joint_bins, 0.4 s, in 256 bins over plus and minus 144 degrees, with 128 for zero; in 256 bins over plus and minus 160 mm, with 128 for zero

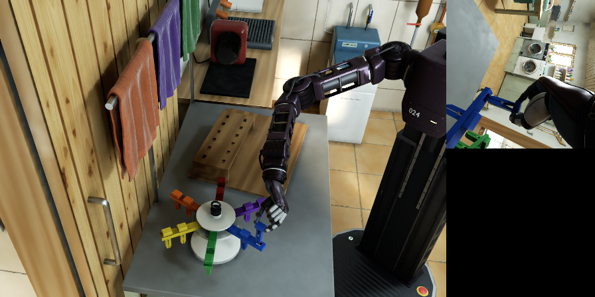R joints 70 34 -77 70 90 -24 -86, 695 -93 190, 82 -1 -57, 1 100 -1, 12, tips 13 22 104, 13 56 105, 5 38 53, -8 36 47, -18 36 43. Torso joints 752. Base. Camera 1285 399 1093, -51 -57 -65, -75 66 2

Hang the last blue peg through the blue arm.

127 128 128 128 128 129 127 0 128 128 128 128 128 128 128 128 128 128 128 128 128 128 128 128 128 128 128
